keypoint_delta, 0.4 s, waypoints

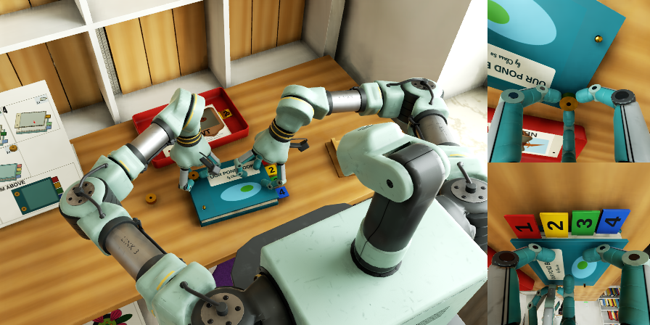R 27 937 718, -39 91 -12, -14 -19 -97, 45, tips 0 -31 133, 27 15 132, -26 15 133. L -123 938 712, 0 100 0, -31 0 -95, 26, tips 0 21 133, 18 -11 132, -18 -10 133. Base. Camera 977, 0 78 63, 100 0 0

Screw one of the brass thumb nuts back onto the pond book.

R501505500500501503498499495t500497502i503501502m500500500 L500500501489501531509501467t500490493i485509489m516509489 B500500500
